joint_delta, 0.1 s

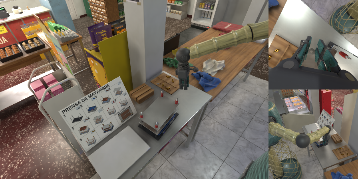R joints 106 62 55 107 96 78 22, 651 -400 1028, -17 -6 -98, -34 94 0, 23. Torso joints 828. Base. Camera 275 301 1722, 59 -43 -69, -65 -76 -8

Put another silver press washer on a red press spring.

R515488508545523506609492 T497
